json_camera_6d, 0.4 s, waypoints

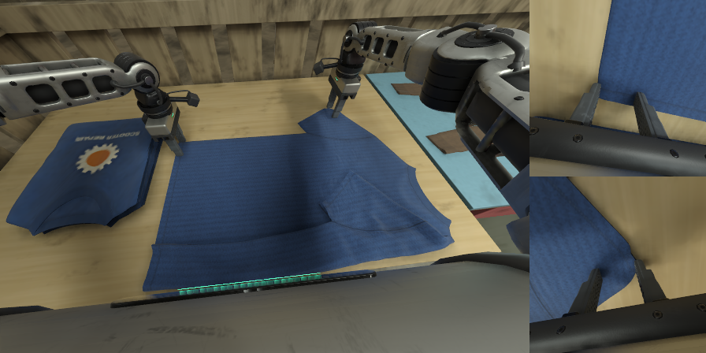R 239 -236 619, 0 54 84, -12 -83 54, 46. L -254 -94 530, 1 54 84, 12 83 -54, 46. Base. Head -6 57. Camera 1213, 0 -54 -84
{"right": {"position": [0.239, -0.236, 0.619], "rotation": [-0.993, 0.098, -0.069, -0.120, -0.833, 0.540], "gripper": 0.046}, "left": {"position": [-0.254, -0.094, 0.530], "rotation": [0.993, -0.100, 0.059, 0.116, 0.833, -0.541], "gripper": 0.046}, "base": [0.000, 0.000, 0.000], "head": [-0.100, 1.000]}

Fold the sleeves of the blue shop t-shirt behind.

{"right": {"position": [0.239, -0.231, 0.626], "rotation": [-0.993, 0.098, -0.069, -0.120, -0.833, 0.540], "gripper": 0.046}, "left": {"position": [-0.255, -0.089, 0.536], "rotation": [0.993, -0.100, 0.059, 0.116, 0.833, -0.541], "gripper": 0.046}, "base": [0.000, 0.000, 0.000], "head": [-0.100, 0.998]}
